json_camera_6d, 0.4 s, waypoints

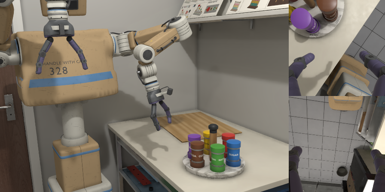R -261 -91 964, 4 98 21, 88 -13 46, 126, tips 0 -74 146, 0 74 147. L 81 116 1265, 30 95 4, -51 20 -84, 85, tips 0 51 146, 0 -51 146. Base. Camera 568, -4 -98 -21
{"right": {"position": [-0.261, -0.091, 0.964], "rotation": [-0.478, -0.164, 0.863, 0.877, -0.134, 0.460], "gripper": 0.126, "thumb": [0.000, -0.074, 0.146], "index": [0.000, 0.074, 0.147]}, "left": {"position": [0.081, 0.116, 1.265], "rotation": [0.806, -0.228, -0.547, -0.511, 0.199, -0.836], "gripper": 0.085, "thumb": [0.000, 0.051, 0.146], "index": [0.000, -0.051, 0.146]}, "base": [0.000, 0.000, 0.000]}

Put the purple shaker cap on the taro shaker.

{"right": {"position": [-0.260, -0.091, 0.964], "rotation": [-0.478, -0.162, 0.863, 0.877, -0.135, 0.460], "gripper": 0.126, "thumb": [0.000, -0.074, 0.146], "index": [0.000, 0.074, 0.147]}, "left": {"position": [0.076, 0.115, 1.263], "rotation": [0.807, -0.221, -0.548, -0.512, 0.200, -0.835], "gripper": 0.085, "thumb": [0.000, 0.052, 0.146], "index": [0.000, -0.051, 0.146]}, "base": [0.000, 0.000, 0.000]}
